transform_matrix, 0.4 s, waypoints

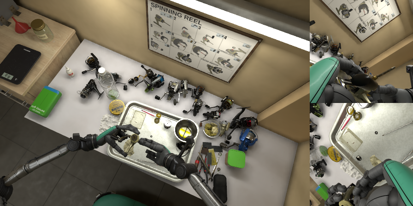R 521 19 223, 7 100 -3, 26 -5 -96, 0, tips 15 42 123, 23 54 124, 6 60 125, -10 42 57, -22 41 52. L 502 61 231, -10 -99 0, -99 10 7, 84, tips 14 6 125, 23 -91 126, 5 -97 126, -10 -43 56, -22 -42 51. Base. Camera 399 -78 1039, 34 12 -93, 35 -94 0
right matrix: 0.963 0.263 0.066 0.521 -0.056 -0.047 0.997 0.019 0.265 -0.964 -0.031 0.223; gripper: 0.000; thumb: 0.015 0.042 0.123; index: 0.023 0.054 0.124; middle: 0.006 0.060 0.125; ring: -0.010 0.042 0.057; little: -0.022 0.041 0.052
left matrix: 0.066 -0.993 -0.102 0.502 -0.005 0.102 -0.995 0.061 0.998 0.067 0.002 0.231; gripper: 0.084; thumb: 0.014 0.006 0.125; index: 0.023 -0.091 0.126; middle: 0.005 -0.097 0.126; ring: -0.010 -0.043 0.056; little: -0.022 -0.042 0.051
base: 0.000 0.000 0.000

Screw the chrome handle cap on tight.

right matrix: 0.962 0.265 0.065 0.521 -0.054 -0.049 0.997 0.021 0.267 -0.963 -0.032 0.223; gripper: 0.027; thumb: 0.015 0.023 0.124; index: 0.024 0.066 0.125; middle: 0.006 0.066 0.125; ring: -0.010 0.041 0.063; little: -0.021 0.039 0.058
left matrix: 0.063 -0.992 -0.105 0.502 -0.003 0.105 -0.994 0.060 0.998 0.063 0.004 0.232; gripper: 0.069; thumb: 0.016 -0.027 0.126; index: 0.023 -0.074 0.126; middle: 0.006 -0.081 0.125; ring: -0.011 -0.042 0.056
